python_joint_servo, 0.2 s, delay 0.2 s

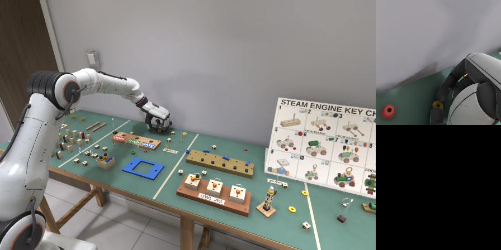R joints -1 36 75 -59 70 65, 774 -96 -2, 0 0 -100, 43 -90 0, 4, tips 25 48 154, 26 85 156, 9 61 96, -14 57 86, -30 57 77. Torso joints 364. Camera -124 -455 530, 87 19 -45, 23 -97 2
arm.servo_j([-0.025, 0.627, 1.305, -1.030, 1.218, 1.128])
arm.gripper.move(0.004)
arm.move_thumb(0.025, 0.048, 0.154)
arm.move_index(0.026, 0.085, 0.156)
arm.move_middle(0.009, 0.061, 0.096)
arm.move_ring(-0.014, 0.057, 0.086)
arm.move_little(-0.030, 0.057, 0.077)
torso.move(0.364)

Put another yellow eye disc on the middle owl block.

arm.servo_j([-0.025, 0.618, 1.285, -1.032, 1.255, 1.101])
arm.gripper.move(0.000)
arm.move_thumb(0.025, 0.051, 0.153)
arm.move_index(0.026, 0.082, 0.155)
arm.move_middle(0.009, 0.063, 0.094)
arm.move_ring(-0.014, 0.059, 0.083)
arm.move_little(-0.030, 0.058, 0.075)
